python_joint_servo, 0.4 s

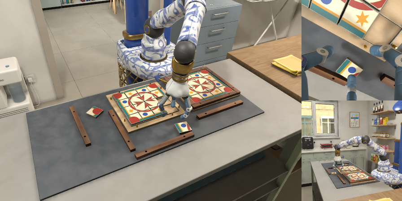R joints -14 49 -53 81 35 67 -130, 568 -180 66, -1 -9 -100, 2 100 -9, 69, tips 0 -43 147, 38 22 146, -37 21 147. Torso joints 520. Base. Camera 1179 -601 680, -70 37 -61, 46 89 1
arm.servo_j([-0.248, 0.854, -0.919, 1.420, 0.614, 1.161, -2.267])
arm.gripper.move(0.069)
arm.move_thumb(0.000, -0.043, 0.147)
arm.move_index(0.038, 0.022, 0.146)
arm.move_middle(-0.037, 0.021, 0.147)
torso.move(0.520)
base.move(0.000, 0.000, 0.000)

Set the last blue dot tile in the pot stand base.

arm.servo_j([-0.119, 0.924, -0.763, 1.194, 0.609, 1.252, -2.558])
arm.gripper.move(0.070)
